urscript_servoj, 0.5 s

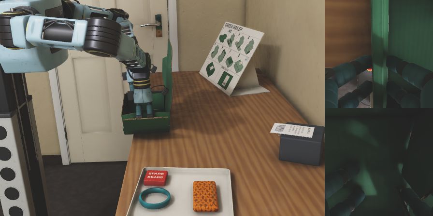R joints 88 22 -115 102 -101 68 -11, 409 -64 19, 4 -7 -100, 7 -100 7, 55, tips 19 -30 130, 19 41 131, -19 37 131, -19 -26 129. L joints 73 49 -98 126 -119 74 -5, 374 122 45, 14 -8 -99, 6 -99 9, 12, tips 18 14 129, 19 -14 129, -19 -14 129, -19 16 129. Torso joints 723. Base. Camera 530 -1318 534, -5 94 -34, 100 3 -5
servoj([1.5406, 0.3902, -2.0141, 1.7848, -1.7577, 1.1931, -0.1892]) # right
rq_move(130) # right
set_thumb([0.019, -0.030, 0.130]) # right
set_index([0.019, 0.041, 0.131]) # right
set_middle([-0.019, 0.037, 0.131]) # right
set_ring([-0.019, -0.026, 0.129]) # right
servoj([1.2678, 0.8591, -1.7126, 2.1913, -2.0832, 1.2903, -0.0945]) # left
rq_move(227) # left
set_thumb([0.018, 0.014, 0.129]) # left
set_index([0.019, -0.014, 0.129]) # left
set_middle([-0.019, -0.014, 0.129]) # left
set_ring([-0.019, 0.016, 0.129]) # left
set_torso([0.723])
set_base([0.000, 0.000, 0.0000])

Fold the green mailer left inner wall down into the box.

servoj([1.5252, 0.3721, -2.0295, 1.7599, -1.7696, 1.1930, -0.1858]) # right
rq_move(144) # right
set_thumb([0.019, -0.030, 0.131]) # right
set_index([0.019, 0.035, 0.131]) # right
set_middle([-0.019, 0.031, 0.131]) # right
set_ring([-0.019, -0.026, 0.131]) # right
servoj([1.2798, 0.8623, -1.6999, 2.1979, -2.0618, 1.3035, -0.0979]) # left
rq_move(254) # left
set_thumb([0.018, 0.002, 0.124]) # left
set_index([0.019, 0.007, 0.119]) # left
set_middle([-0.019, 0.007, 0.119]) # left
set_ring([-0.019, -0.001, 0.121]) # left
set_base([0.000, 0.000, 0.0001])
